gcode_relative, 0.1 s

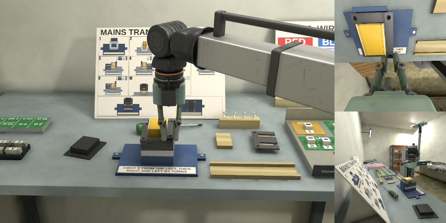R 610 -485 99, 0 0 -100, -100 -1 0, 15. Base. Camera 566 285 505, 6 -91 -41, -100 -6 -2

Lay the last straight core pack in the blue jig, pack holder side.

G91 G1 X0.0 Y0.7 Z-1.5 A0.0 B0.0 C0.0 S0.0
